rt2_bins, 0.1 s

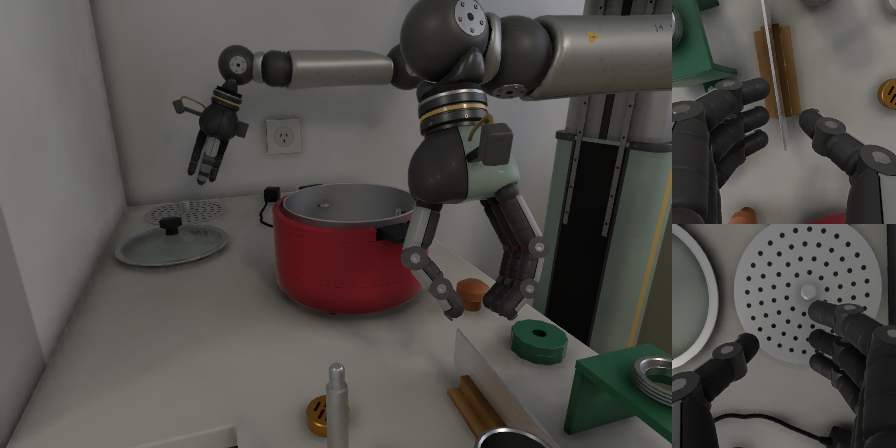R 666 -404 92, 38 -10 -92, -24 -97 0, 38, tips 0 -29 145, 23 26 147, 0 27 147, -23 27 146. L 591 295 109, 10 38 -92, 86 -49 -11, 22, tips 0 21 144, 23 -19 146, 0 -19 146, -23 -19 146. Base. Camera 859 533 300, -45 -83 -34, -87 48 -2

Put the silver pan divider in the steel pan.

0 131 121 124 129 129 127 179 128 128 128 128 128 128 128 128 128 128 128 128 130 133 124 128 132 141 207 128 128 128 128 128 128 128 128 128 128 128 128 128 128 128
